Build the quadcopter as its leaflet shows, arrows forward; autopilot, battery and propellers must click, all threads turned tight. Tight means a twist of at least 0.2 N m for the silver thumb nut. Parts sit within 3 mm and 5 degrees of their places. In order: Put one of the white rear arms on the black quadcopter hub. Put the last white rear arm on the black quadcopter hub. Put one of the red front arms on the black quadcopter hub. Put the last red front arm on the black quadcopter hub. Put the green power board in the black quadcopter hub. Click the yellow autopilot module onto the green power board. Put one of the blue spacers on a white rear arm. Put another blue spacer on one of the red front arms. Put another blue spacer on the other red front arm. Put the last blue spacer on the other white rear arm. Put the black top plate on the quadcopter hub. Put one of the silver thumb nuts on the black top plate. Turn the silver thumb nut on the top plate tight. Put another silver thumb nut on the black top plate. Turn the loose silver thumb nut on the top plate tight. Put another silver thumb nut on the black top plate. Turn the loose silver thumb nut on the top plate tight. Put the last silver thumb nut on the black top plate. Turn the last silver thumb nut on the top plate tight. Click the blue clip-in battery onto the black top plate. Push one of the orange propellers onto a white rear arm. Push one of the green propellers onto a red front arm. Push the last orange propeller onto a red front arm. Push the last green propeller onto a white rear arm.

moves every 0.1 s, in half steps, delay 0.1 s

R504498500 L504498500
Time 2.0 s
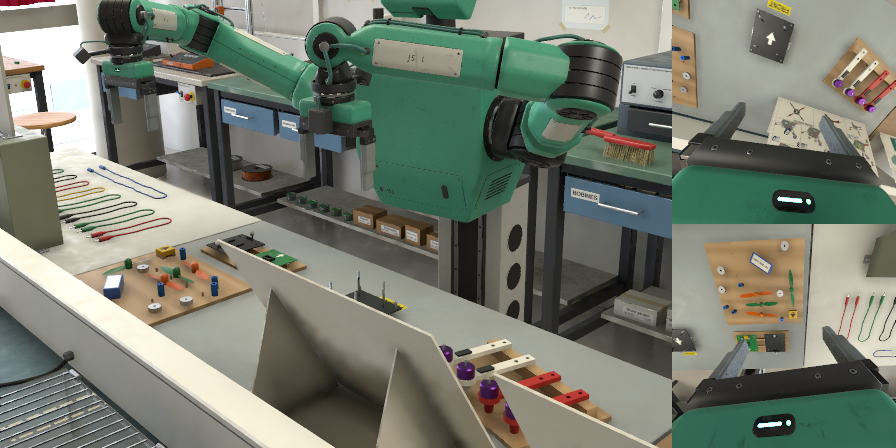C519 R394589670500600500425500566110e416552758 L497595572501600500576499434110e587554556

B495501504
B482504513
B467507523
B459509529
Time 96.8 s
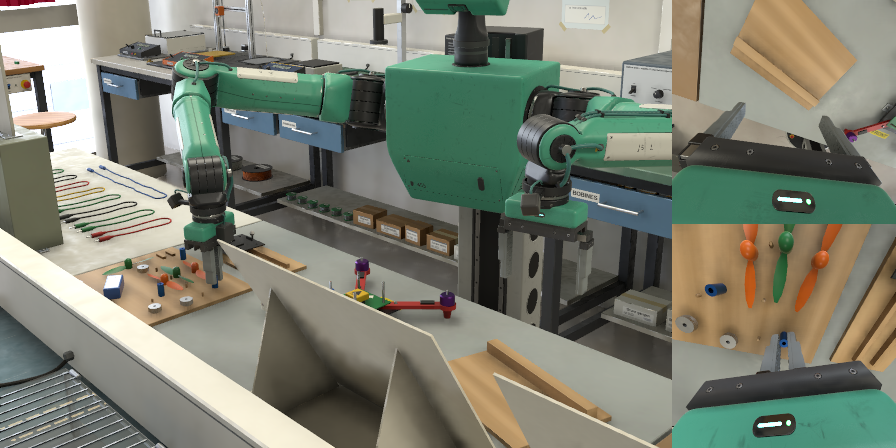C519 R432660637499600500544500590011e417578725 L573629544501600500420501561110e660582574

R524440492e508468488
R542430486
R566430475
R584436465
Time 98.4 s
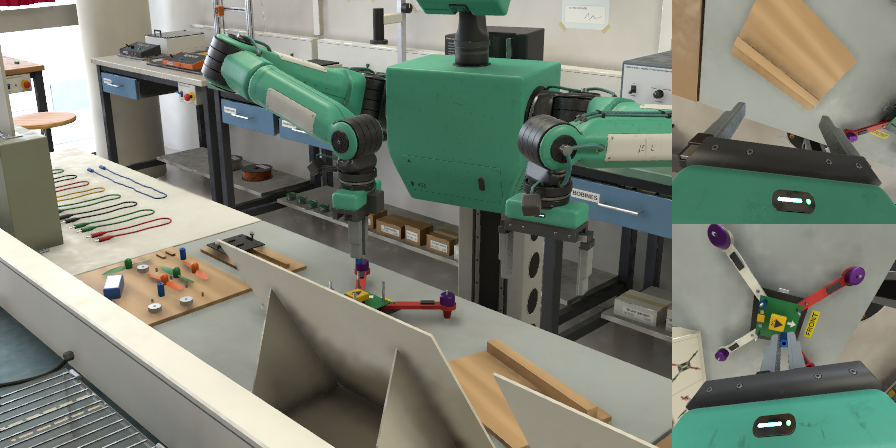C519 R510638603499600500544500590011e449560670 L573629544501600500420501561110e660582574

R530522490
R514528496
R504522502
R500514504
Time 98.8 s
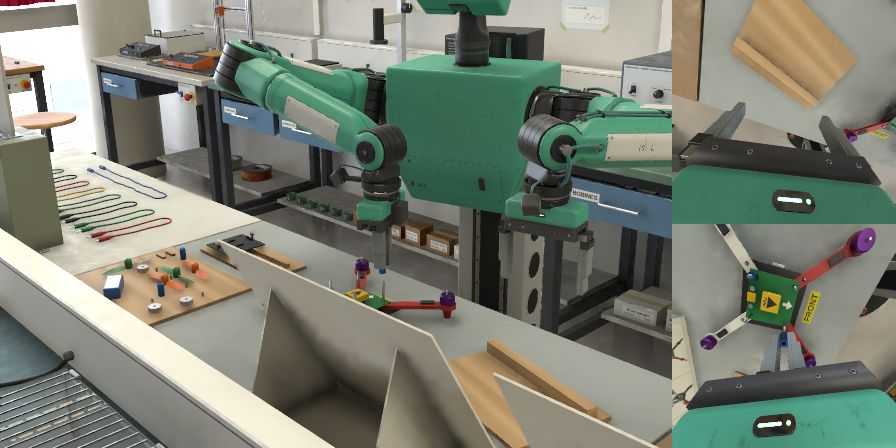C519 R515644601500600500544500590011e452563666 L573629544501600500420501561110e660582574

hold
hold
hold
hold
hold
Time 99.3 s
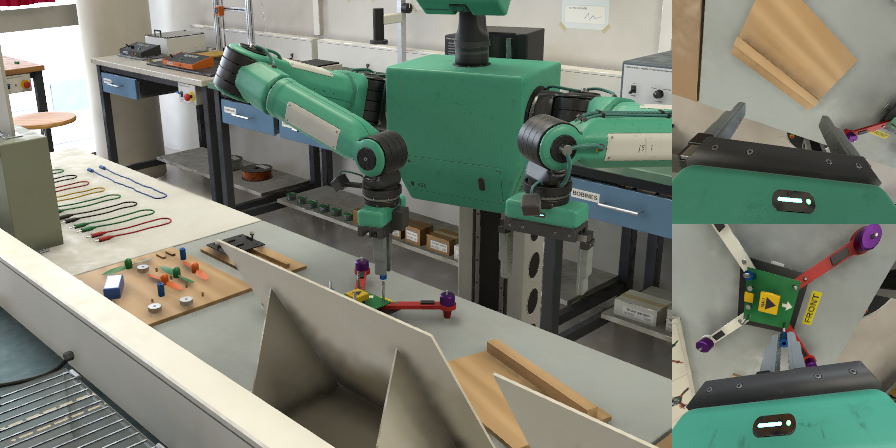C519 R514645601500600500544500590011e452564666 L573629544501600500420501561110e660582574

hold
R500500502
R500502502
R500504504
R500504504
R500504504
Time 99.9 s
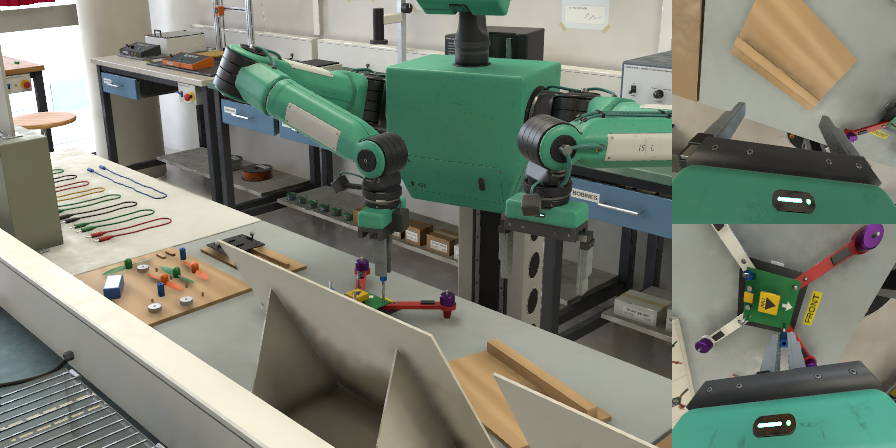C519 R515646602500600500544500590011e452564665 L573629544501600500420501561110e660582574

R500506502
R500506502
R500504504
R500502504
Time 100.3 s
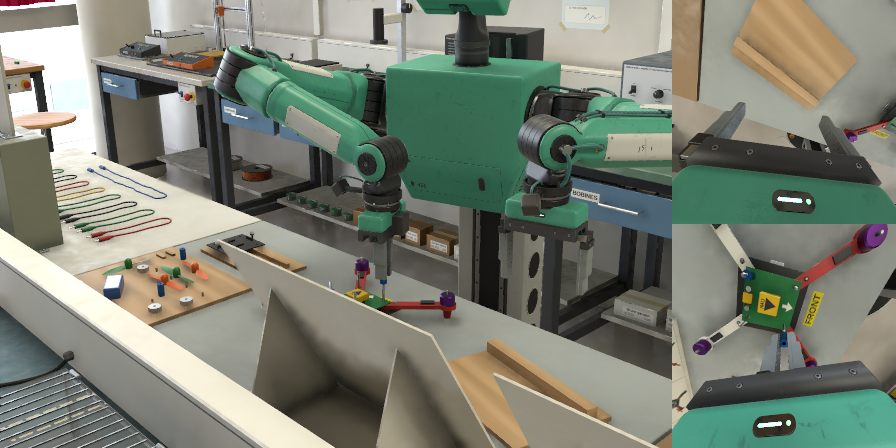C519 R515647602500600500544500590011e452565665 L573629544501600500420501561110e660582574

hold
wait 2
R500500502
R500502502
R500510502
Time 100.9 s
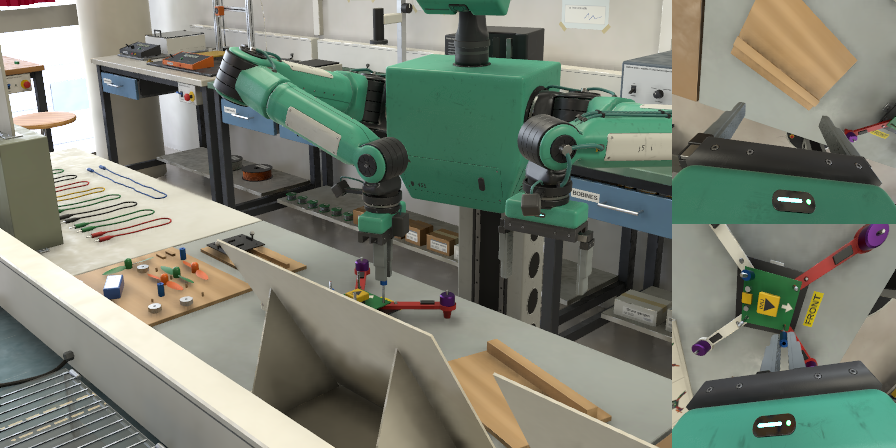C519 R515648601500600500544500590011e452565665 L573629544501600500420501561110e660582574

R500518504
R500524504
R500526502
R500524502
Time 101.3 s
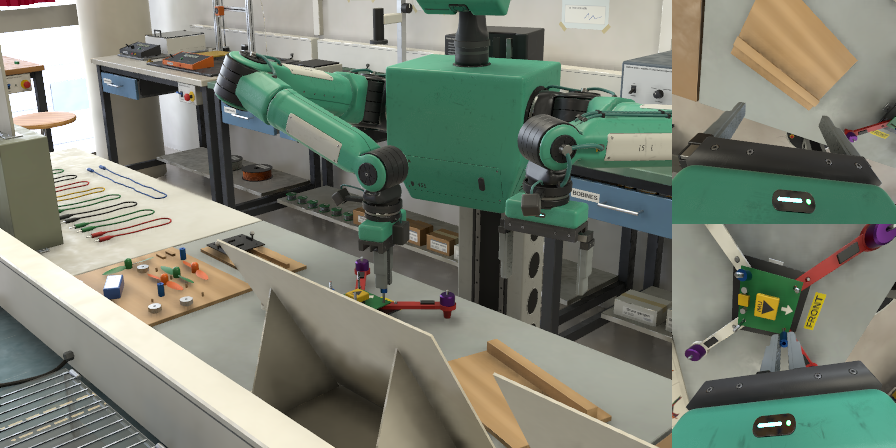C519 R515653601500600500544500590011e452568664 L573629544501600500420501561110e660582574

R500520502
R498512502
R498504504
R500500504
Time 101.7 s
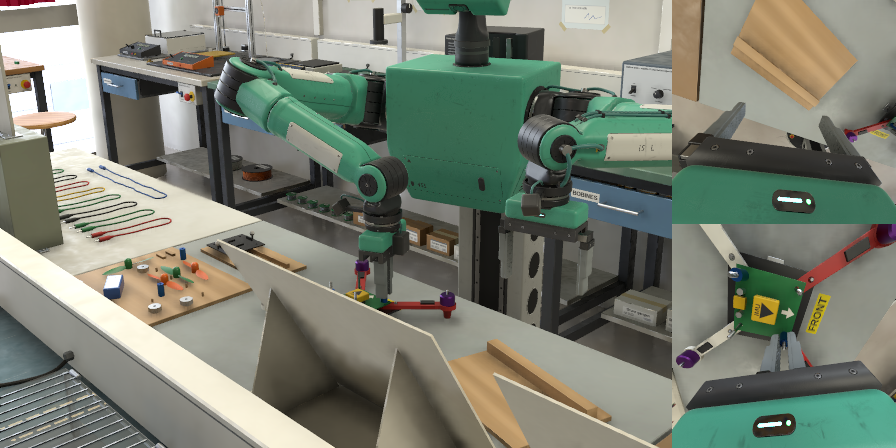C519 R514656601500600500544500590011e452570663 L573629544501600500420501561110e660582574

hold
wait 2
R500498502500500500510
hold
hold
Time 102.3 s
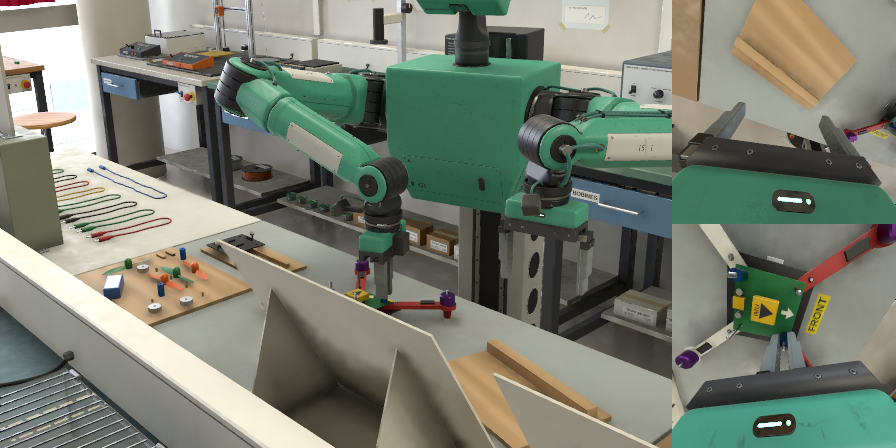C519 R515656601500600500544500590021e452570663 L573629544501600500420501561110e660582574

hold
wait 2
R498494502
R498488504e500494502
R496472504e498482508
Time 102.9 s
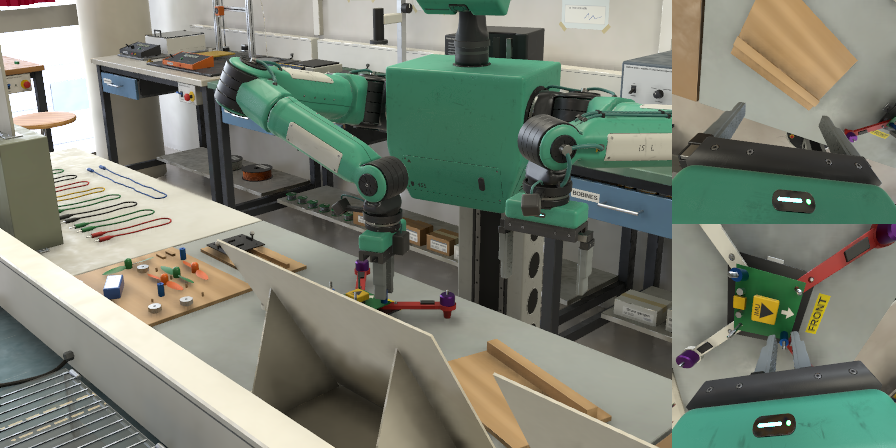C519 R514655602500600500544500590021e452569663 L573629544501600500420501561110e660582574

R488458506
R472450510500502500500
R454450514500504500504
R430462521500506500500
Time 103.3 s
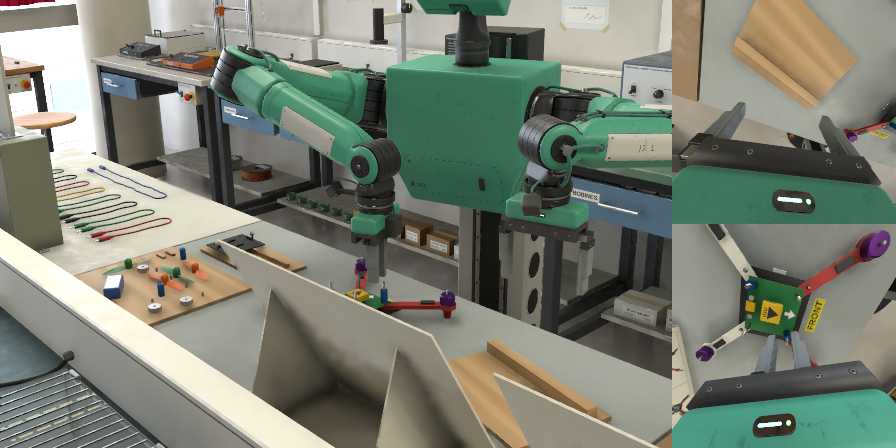C519 R507645604500600500546500589025e448564669 L573629544501600500420501561110e660582574

R410474525500506500500
R396488529500506500500
R388496533500508500500e447504568
R384498533500508500500e449506572
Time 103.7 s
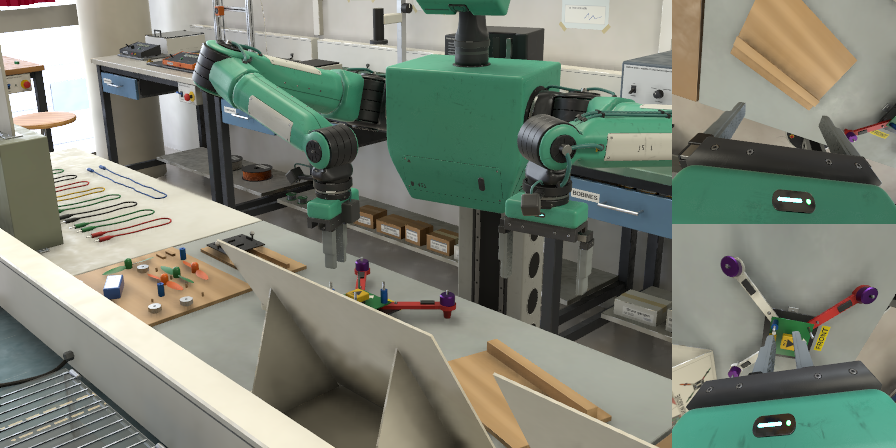C519 R487642609500600500550501586025e436563684 L573629544501600500420501561110e660582574

R384498533500508500500e455510570
R384500533500508500500e459514568
R384498531500508500500e465514564
R382498533500508502500e469514562
